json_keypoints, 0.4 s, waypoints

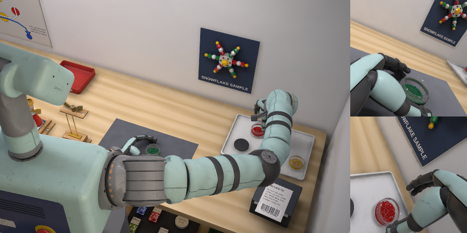R 575 -476 78, 0 0 -100, 94 35 0, 65, tips 13 0 105, 18 78 106, 3 78 106. L 409 -142 23, 18 -92 -34, -98 -19 1, 70, tips 13 2 104, 18 -81 105, 4 -80 105. Base. Camera -420 -426 1154, 65 16 -74, 23 -97 -1
{"right": {"points": [575.4, -475.6, 197.8, 535.0, -490.4, 77.9, 615.1, -460.7, 77.7], "thumb": [12.6, 0.3, 104.8], "index": [18.0, 78.5, 105.6], "middle": [3.4, 78.2, 105.5]}, "left": {"points": [388.2, -31.0, 64.4, 365.1, -150.2, 23.4, 453.5, -133.2, 22.9], "thumb": [12.7, 2.0, 104.2], "index": [17.8, -80.8, 105.4], "middle": [3.5, -80.5, 105.2]}, "base": [0.0, 0.0, 0.000]}

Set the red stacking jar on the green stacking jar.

{"right": {"points": [575.4, -472.3, 166.6, 534.9, -487.2, 46.6, 615.4, -457.4, 46.5], "thumb": [12.5, 0.8, 104.8], "index": [18.0, 78.7, 105.6], "middle": [3.5, 77.3, 105.5]}, "left": {"points": [383.9, -28.6, 62.9, 361.4, -148.0, 22.4, 449.3, -131.0, 22.6], "thumb": [12.8, 0.0, 104.2], "index": [17.7, -80.1, 104.9], "middle": [3.5, -79.1, 105.2]}, "base": [-0.1, 0.0, 0.000]}
